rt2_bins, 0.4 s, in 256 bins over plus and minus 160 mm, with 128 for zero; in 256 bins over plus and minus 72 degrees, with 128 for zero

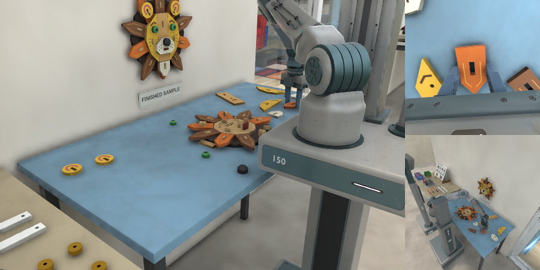R -465 -336 840, 0 0 -100, 26 96 0, 45. Base. Camera 865 269 1302, -71 -58 -39, -63 78 -1

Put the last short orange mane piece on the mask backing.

0 163 135 169 128 128 150 174 128 128 128
